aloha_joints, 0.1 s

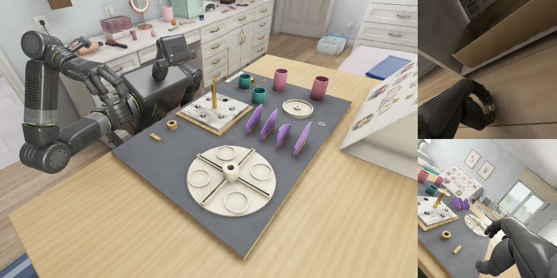R joints 134 67 -17 115 -86 111 -147, 424 -301 1036, 45 11 -88, 85 23 47, 58, tips 15 10 124, 24 83 126, 7 83 126, -10 41 66, -22 40 59. L joints 16 -6 32 42 -42 12 32, 281 299 26, -2 -1 -100, -94 -34 3, 22, tips 15 -29 125, 24 -67 126, 6 -65 126, -10 -40 66, -21 -39 59. Torso joints 7. Base. Camera 970 -529 1341, -51 55 -66, 76 65 -5
[0.286, -0.101, 0.554, 0.728, -0.725, 0.213, 0.557, 0.23, 0.015, -0.029, 0.125, 0.024, -0.067, 0.126, 0.006, -0.065, 0.126, -0.010, -0.040, 0.066, -0.021, -0.039, 0.059, 2.336, 1.165, -0.297, 2.003, -1.493, 1.933, -2.558, 0.61, 0.015, 0.010, 0.124, 0.024, 0.083, 0.126, 0.007, 0.083, 0.126, -0.010, 0.041, 0.066, -0.022, 0.040, 0.059, 0.007, 0.000, 0.000, 0.000]

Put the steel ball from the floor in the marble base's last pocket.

[0.341, -0.080, 0.587, 0.606, -0.615, 0.269, 0.414, 0.14, 0.015, -0.034, 0.125, 0.024, -0.061, 0.126, 0.006, -0.059, 0.126, -0.010, -0.040, 0.066, -0.021, -0.039, 0.060, 2.340, 1.164, -0.297, 2.002, -1.494, 1.936, -2.558, 0.61, 0.015, 0.010, 0.124, 0.024, 0.083, 0.126, 0.007, 0.083, 0.126, -0.010, 0.041, 0.066, -0.022, 0.040, 0.059, 0.006, 0.000, 0.000, 0.000]
